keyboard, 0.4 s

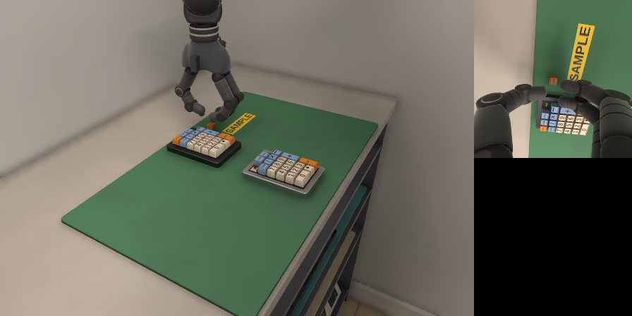R -69 415 807, 0 100 -1, 89 0 -46, 20, tips 0 -22 158, 15 20 160, -15 21 160. Base. Camera 458, -1 55 83, 100 1 0

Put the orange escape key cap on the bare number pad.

> f24 q1 x4 thumb 0 3 -2 index 0 -2 -1 middle 0 -1 -1
